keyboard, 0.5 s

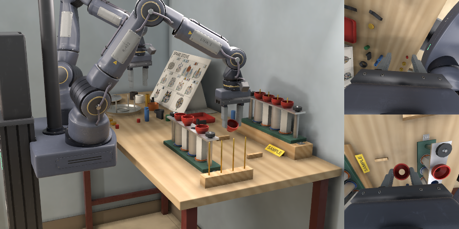R 203 413 1422, 1 100 1, -93 1 -37, 43. L -139 342 1759, 0 100 0, -77 0 -64, 57. Base. Camera 549, 0 26 97, 100 0 0

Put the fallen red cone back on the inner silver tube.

R> a85 r41 w16 k18 q2 l8 x10
